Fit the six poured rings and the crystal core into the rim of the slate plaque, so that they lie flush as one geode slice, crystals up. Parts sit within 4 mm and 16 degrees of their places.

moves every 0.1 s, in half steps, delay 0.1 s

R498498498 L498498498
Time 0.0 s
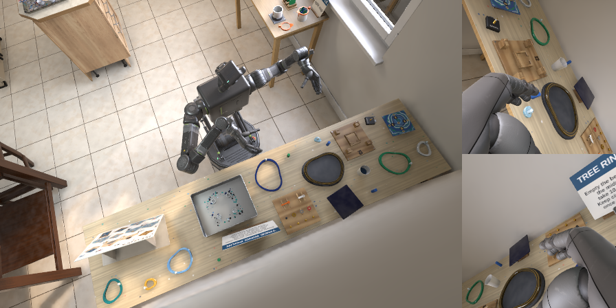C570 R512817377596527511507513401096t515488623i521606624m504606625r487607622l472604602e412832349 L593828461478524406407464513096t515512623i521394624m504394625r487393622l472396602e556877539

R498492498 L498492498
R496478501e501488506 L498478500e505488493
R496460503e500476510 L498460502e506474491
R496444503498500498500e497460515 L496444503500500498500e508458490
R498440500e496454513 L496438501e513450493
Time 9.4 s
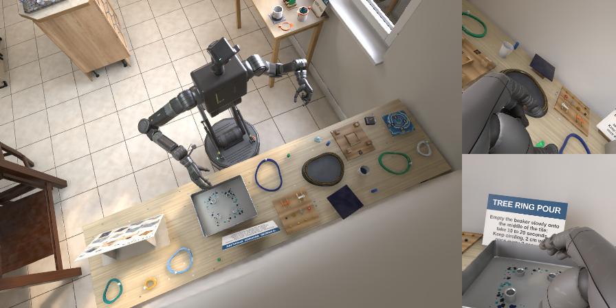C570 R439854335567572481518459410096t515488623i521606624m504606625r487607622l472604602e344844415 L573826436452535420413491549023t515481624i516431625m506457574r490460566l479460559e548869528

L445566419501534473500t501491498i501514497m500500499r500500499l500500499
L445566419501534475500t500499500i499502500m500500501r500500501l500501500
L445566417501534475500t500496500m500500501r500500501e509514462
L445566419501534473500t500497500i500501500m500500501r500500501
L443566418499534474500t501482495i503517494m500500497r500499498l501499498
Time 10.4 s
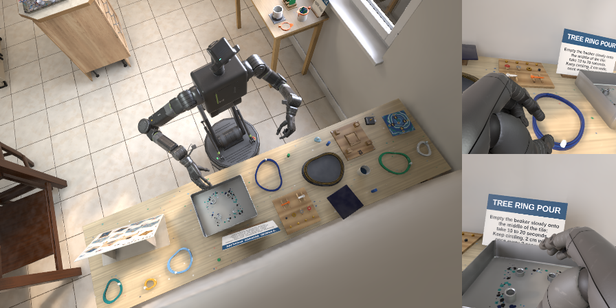C570 R439854335567572481518459410096t515488623i521606624m504606625r487607622l472604602e343844415 L544858398435560454457520588011t515472624i516434625m506457574r490460566l479461559e553875508

L443570419501532475500
L452574430500530480500
L463580446501522484500
L481570467500512490500
L493552485501504494500
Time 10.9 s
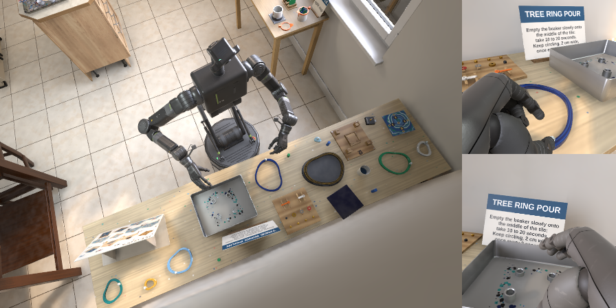C570 R439854335567572481518460410096t515488623i521606624m504606625r487607622l472604602e344844415 L532875382438572470484525595013t515473624i515433626m506457575r490459566l479461559e552877491

L502528498
L502514502
hold
hold
hold
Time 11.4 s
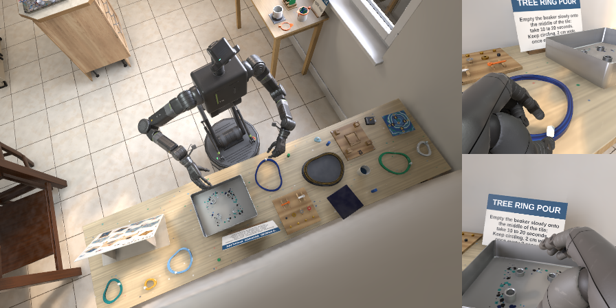C570 R439854335567572481518460410096t515488623i521606624m504606625r487607622l472604602e343844415 L531883380439574472486526596013t515473624i515433626m506457575r490459566l479461559e551878490

hold
hold
L504498501
hold
L504498499
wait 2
L502502498
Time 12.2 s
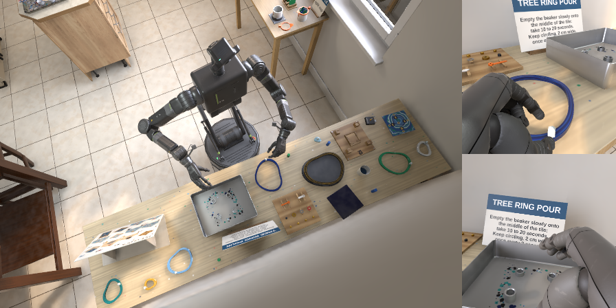C570 R439854335567572481518460410096t515488623i521606624m504606625r487607622l472604602e343844415 L531883380439574472486526596013t515473624i515433626m506457575r490459566l479461559e551878490

L498512490500502500500
L492522481
L489530476
L487532476
L489530484
